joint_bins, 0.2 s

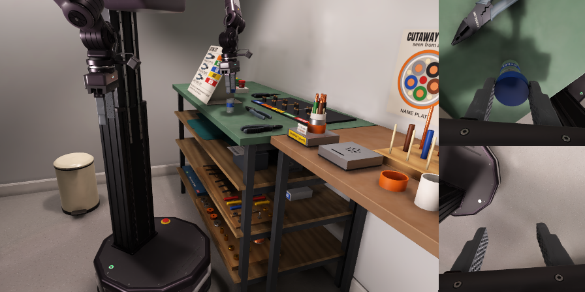R joints 35 97 -101 138 -31 -38 79, 141 -310 968, 0 0 -100, 49 -87 0, 58. L joints -4 95 -57 131 -28 -32 111, 206 334 954, 9 0 -100, 3 -100 1, 39. Torso joints 931. Base. Camera 775 -878 1187, -43 83 -35, 89 46 2

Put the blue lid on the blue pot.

128 128 128 128 129 128 127 134 142 111 145 118 67 141 152 1 128 128 128 128
